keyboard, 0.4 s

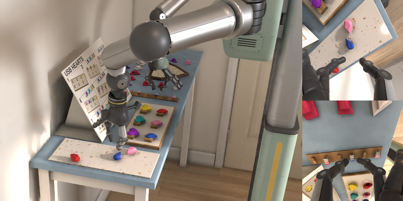R 71 820 1808, 3 99 -15, 97 -7 -22, 18, tips 0 -19 144, 23 102 129, 0 18 146, -23 102 129. L -81 777 1256, -3 100 4, 56 5 -83, 33, tips 0 26 145, 23 -103 129, 0 -25 146, -23 -103 129. Base. Camera 1669, 2 44 90, 100 -5 0

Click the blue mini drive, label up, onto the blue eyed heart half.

R> f3
